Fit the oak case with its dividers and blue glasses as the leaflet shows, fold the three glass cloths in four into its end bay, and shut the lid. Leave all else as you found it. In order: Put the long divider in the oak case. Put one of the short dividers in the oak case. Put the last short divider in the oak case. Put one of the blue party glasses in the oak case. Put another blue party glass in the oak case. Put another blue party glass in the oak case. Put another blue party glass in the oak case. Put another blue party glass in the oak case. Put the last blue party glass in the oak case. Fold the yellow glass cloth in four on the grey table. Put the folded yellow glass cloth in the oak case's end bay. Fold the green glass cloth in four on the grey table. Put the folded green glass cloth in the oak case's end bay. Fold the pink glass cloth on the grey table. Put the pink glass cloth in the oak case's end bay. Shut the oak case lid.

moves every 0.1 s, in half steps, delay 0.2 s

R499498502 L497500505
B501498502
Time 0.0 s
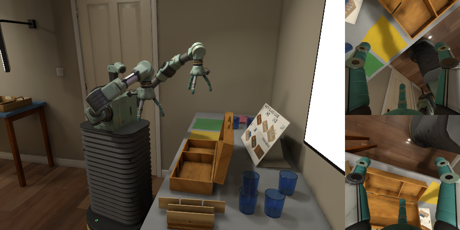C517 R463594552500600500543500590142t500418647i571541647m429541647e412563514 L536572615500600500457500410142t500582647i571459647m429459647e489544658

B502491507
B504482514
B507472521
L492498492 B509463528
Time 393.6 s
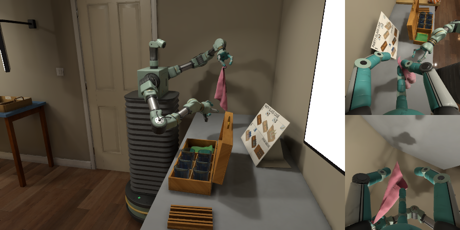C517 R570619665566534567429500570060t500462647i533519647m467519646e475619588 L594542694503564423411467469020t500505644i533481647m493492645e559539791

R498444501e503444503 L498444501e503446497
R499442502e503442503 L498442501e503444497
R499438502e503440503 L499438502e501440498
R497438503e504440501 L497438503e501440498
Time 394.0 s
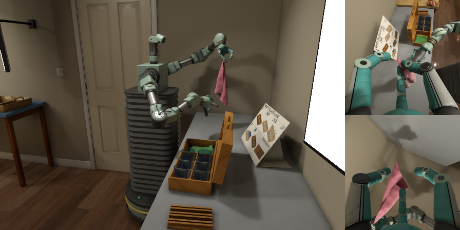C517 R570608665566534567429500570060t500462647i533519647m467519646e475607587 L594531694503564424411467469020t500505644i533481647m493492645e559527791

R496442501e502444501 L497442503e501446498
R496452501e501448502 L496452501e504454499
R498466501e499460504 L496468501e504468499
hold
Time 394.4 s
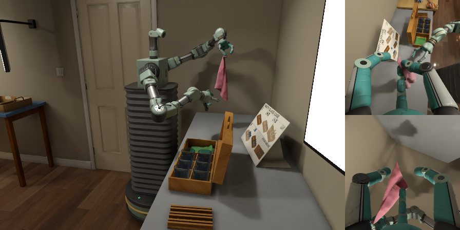C517 R570599665566534567429500570060t500462647i533519647m467519646e475598587 L594522694503564424411467469020t500505644i533481647m493492645e559518791

hold
hold
hold
hold
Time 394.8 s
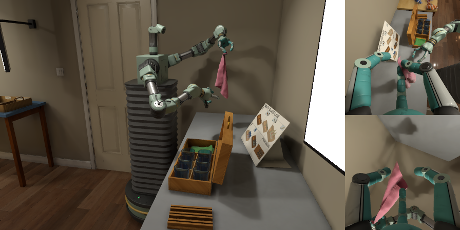C517 R570597665566534567429500570060t500462647i533519647m467519646e474595588 L594519694503564424411467469020t500505644i533481647m493492645e560516791

hold
hold
hold
hold
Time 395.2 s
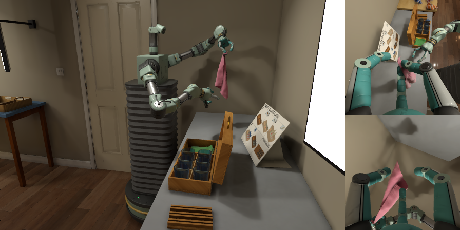C517 R570596665566534567429500570060t500462647i533519647m467519646e475595588 L594519694503564424411467469020t500505644i533481647m493492645e560516791

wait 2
R497496503499500498500
R497496505500500494500
R498494509503502487500
R499494513505502480500
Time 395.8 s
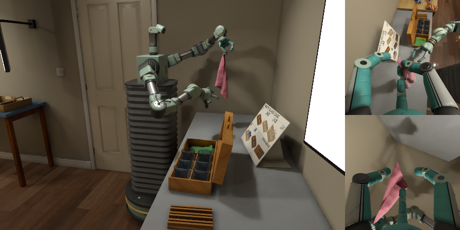C517 R570596665566534567429500570060t500462647i533519647m467519646e475595588 L594519694503564424411467469020t500505644i533481647m493492645e560516791

R498494515505502474500
R499492517506502469500
R499492519507502467500
R499490519507502465500
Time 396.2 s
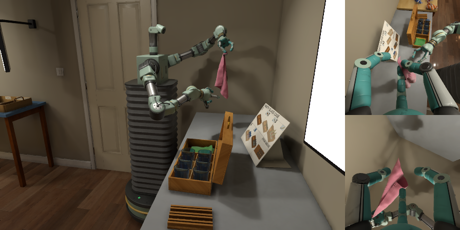C517 R570596667570525567430506571060t500462647i533519647m467519646e473598590 L594519694503564424411467469020t500505644i533481647m493492645e560516791

R499492519509502464500
R499492519507502465500
R500492521509502464500
R502490520509502464500
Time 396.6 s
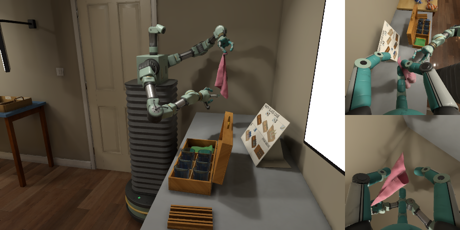C517 R570594670574507567433518572060t500462647i533519647m467519646e468605594 L594519694503564424411467469020t500505644i533481647m493492645e560516791

R502492520509502464500
R501490518507504465500e535464476
R503492518507504465500e543460477
R501492518507504465500e544472487
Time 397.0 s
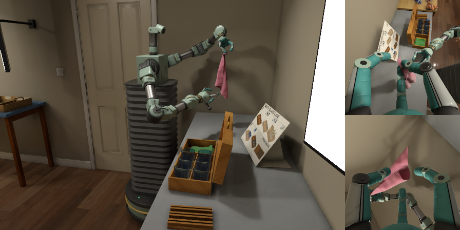C517 R571593673574490566438527573060t500462647i533519647m467519646e470603593 L594519694503564424411467469020t500505644i533481647m493492645e560516791

R499490519507502465500
R498490521509502464500
R500490521509502464500
R500490521509502464500
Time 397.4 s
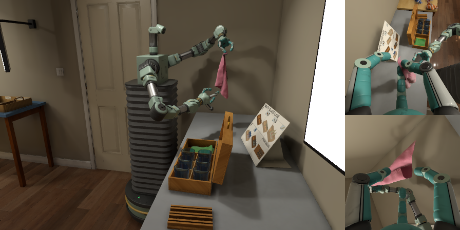C517 R572592675573476564445535576060t500462647i533519647m467519646e475600592 L594519694503564424411467469020t500505644i533481647m493492645e560516791

R499490519505502467500
R499492517504502470500
R499492513504500476500
R501494510504500484500
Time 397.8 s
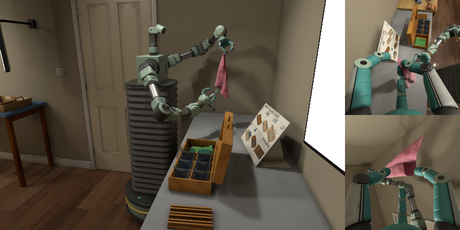C517 R572590678567460562453541578060t500462647i533519647m467519646e479602595 L594519694503564424411467469020t500505644i533481647m493492645e560516791

R500496506502500491500
hold
hold
hold
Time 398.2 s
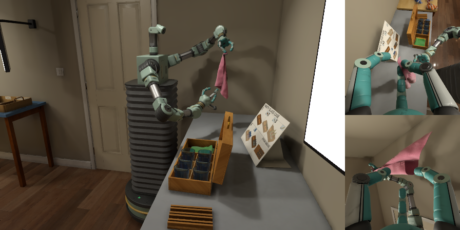C517 R572589679563453562457544578060t500462647i533519647m467519646e482604598 L594519694503564424411467469020t500505644i533481647m493492645e560516791

R499496502499500498500t500504500i496498500m503498500
R501494504496498495500t500504499i494497498m505497499
R504492507493498490500t500514496i483490494m517491495
R508490508489496484500t500503499i496498499m503498499
R512486511488494479500t500510498i488493497m512493497
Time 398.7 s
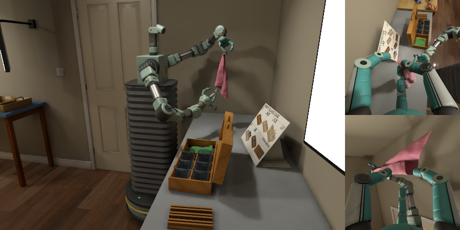C517 R572589680562453562457546578052t500466646i529517646m470517646e483604598 L594519694503564424411467469020t500505644i533481647m493492645e560516791

R515484515484492473500t500494502i508505503m493504503
R517482516484492471500
R518482518483492469500
R518482518483492469500t500497501
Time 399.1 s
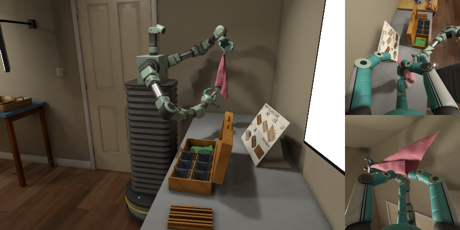C517 R575587682554450568461557572044t500469646i525515646m474515646e490600598 L594519694503564424411467469020t500505644i533481647m493492645e560516791

R518482518481492470500
R516482518482492474500
R514482519485492477500
R512482520489494484500
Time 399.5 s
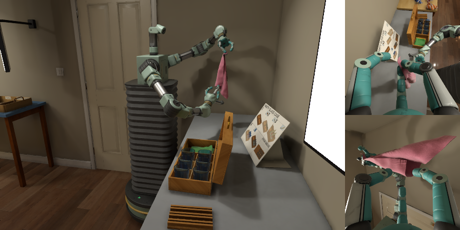C517 R578585685542449575469570565052t500466647i529517646m471517647e497596600 L594519694503564424411467469020t500505644i533481647m493492645e560516791

R512480521495496489500
R511480524
R509482524499500496500
R507482523
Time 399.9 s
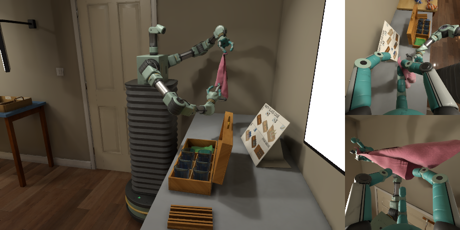C517 R580583687537450578472574561052t500466647i529517646m471517647e501594601 L594519694503564424411467469020t500505644i533481647m493492645e559516791

R506482521
R505480517
R504480513
R503482510
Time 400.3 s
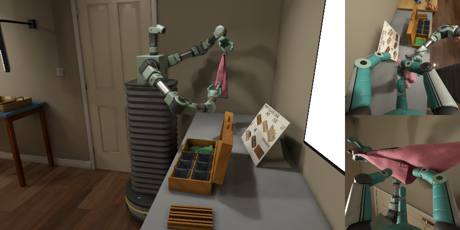C517 R581580691536450579473575560052t500466647i529517646m471517647e505594604 L594519694503564424411467469020t500505644i533481647m493492645e559516791

R500484508
R499488504
R497490503
hold
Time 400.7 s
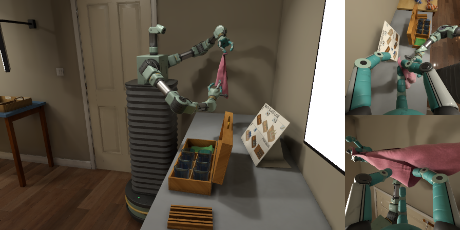C517 R582578693536450579473575560052t500466647i529517646m471517647e506593604 L594519694503564424411467469020t500505644i533481647m493492645e559516791

hold
R498496501
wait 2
R499498502
R499496504
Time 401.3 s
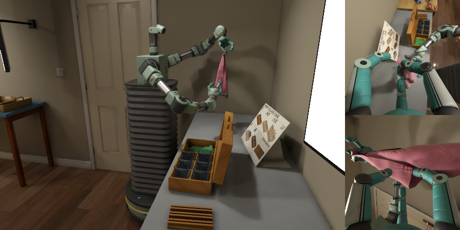C517 R582577693536450579473575560052t500466647i529517646m471517647e506593604 L594519694503564424411467469020t500505644i533481647m493492645e560516791

R500496508
R501494510
R501492510
R500490508
R500490506
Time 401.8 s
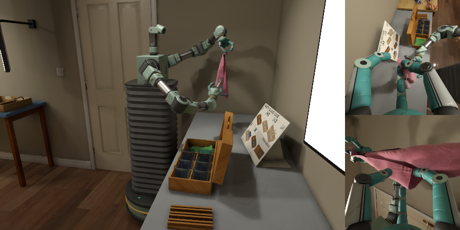C517 R583577694536450579473575560052t500466647i529517646m471517647e507593605 L594519694503564424411467469020t500505644i533481647m493492645e559516791

R499490502
hold
R498494501
hold
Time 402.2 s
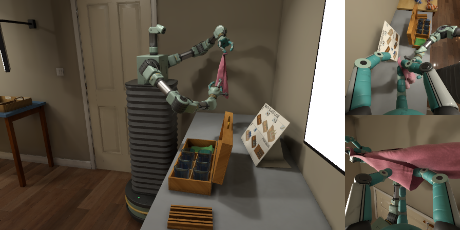C517 R583576695536450579473575560052t500466647i529517646m471517647e507593605 L594519694503564424411467469020t500505644i533481647m493492645e559516791

hold
Rt500511502i493496502
Rt500514501i489494500
Rt500516499i488493499
Rt500519496i487492497
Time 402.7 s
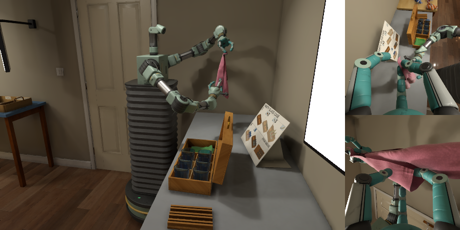C517 R583576695536450579473575560047t500471648i527516648m471517647e507593605 L594519694503564424411467469020t500505644i533481647m493492645e559516791

Rt500519494i487492496
Rt500519494i487493496
Ri488493495
Rt500507497i488493495
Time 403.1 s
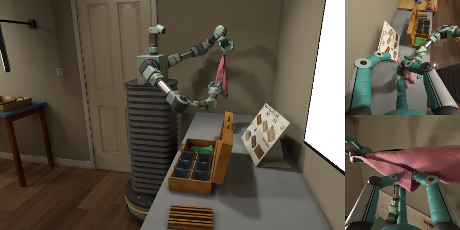C517 R583576695536450579473575560023t500491645i514508645m471517647e507593605 L594519694503564424411467469020t500505644i533481647m493492645e559516791

Ri488491494
hold
hold
hold
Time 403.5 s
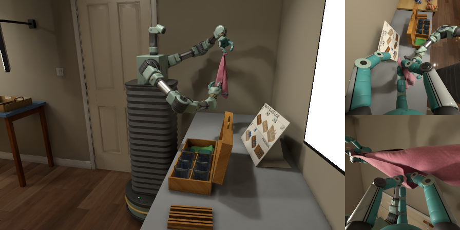C517 R583576695536450579473575560017t500496644i509507645m471517647e507593605 L594519694503564424411467469020t500505644i533481647m493492645e560516791

hold
hold
hold
hold
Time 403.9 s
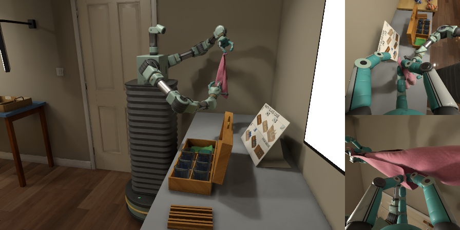C517 R583576695536450579473575560017t500496644i509507645m471517647e507593605 L594519694503564424411467469020t500505644i533481647m493492645e560516791

hold
hold
hold
hold
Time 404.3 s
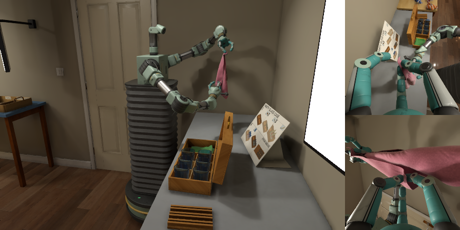C517 R583576695536450579473575560017t500496644i508507645m471517647e507593605 L594519694503564424411467469020t500505644i533481647m493492645e560516791

hold
hold
hold
hold
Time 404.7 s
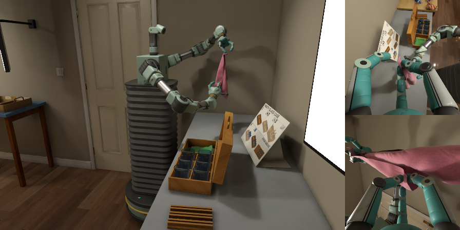C517 R583576695536450579473575560017t500496644i508507645m471517647e507593605 L594519694503564424411467469020t500505644i533481647m493492645e560516791

hold
hold
hold
hold
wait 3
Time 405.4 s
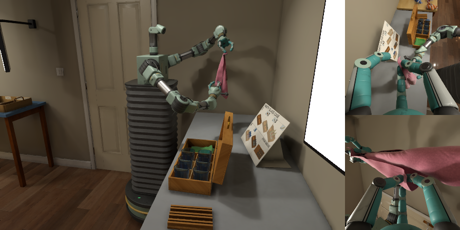C517 R583576695536450579473575560017t500496644i508507645m471517647e507593605 L594519694503564424411467469020t500505644i533481647m493492645e559516791

hold
hold
hold
hold
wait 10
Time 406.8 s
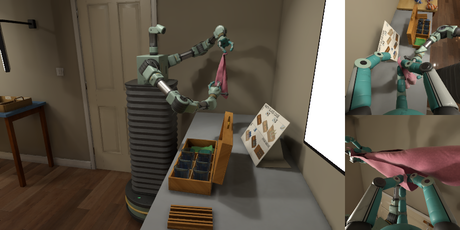C517 R583576695536450579473575560017t500496644i508507645m471517647e507593605 L594519694503564424411467469020t500505644i533481647m493492645e559516791

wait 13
Re508486498
Re517472495
Re524458491
Re529450492
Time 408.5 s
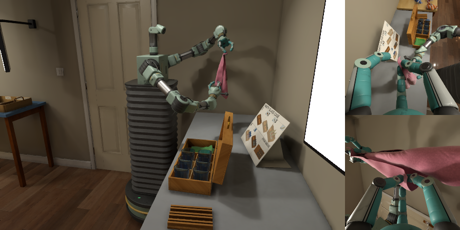C517 R583576695536450579473575560017t500496644i508507645m471517647e508591605 L594519694503564424411467469020t500505644i533481647m493492645e560516791

Re531448493
Re532444495
Re532446497
R503496497496504499500 L503498503499502498500
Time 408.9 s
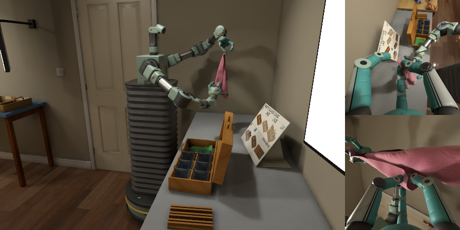C517 R583576695536450579473575560017t500496644i507507645m471517647e511586603 L594519694503564424411467469020t500505644i533481647m493492645e560516791

R509494493493508498500 L510498506499504498500
R514494490491512498500 L517498510501506496500
R518494489489514497500 L522500511
R519494486489516497500 L524502512501506496500
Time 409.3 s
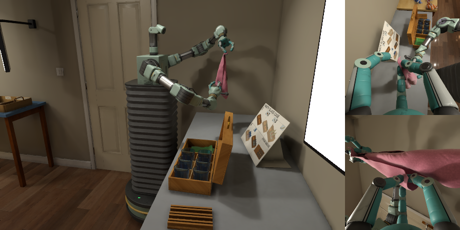C517 R584576694538452579475577559017t500496644i507508645m471517647e514578602 L596519695502564423410468470020t500505644i533481647m493492645e560516791

R521492486486518496500 L526504511501506496500
R522494483484520496500 L527506513501508496500
R524494483482520497500 L529508513503508495500
R524496481481520497500 L530510512502508493500
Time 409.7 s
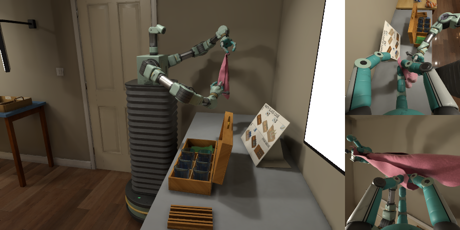C517 R588575692545456578482581556016t500496644i507508645m471517647e514576600 L600520697501565424408470473020t500505644i533481647m493492645e560516789

R523496479478520496500 L530514512502508493500
R523498479478522496500 L531516514502508493500
R523498479476522494500 L529518515502508493500
R523500477474522495500 L527520515502508493500
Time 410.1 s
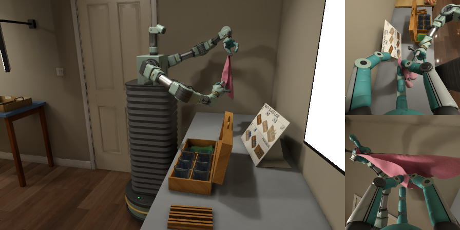C517 R592575689552463577489586549016t500496644i507508645m471517647e513575598 L605522698500565424407473477020t500505644i533481647m493492645e561516788

R520502476472520496500 L525524514502510493500
R518504476470518496500 L523528514502510493500
R516504475468518497500 L522530512502512493500
R513506473466518497500 L520534513502512493500
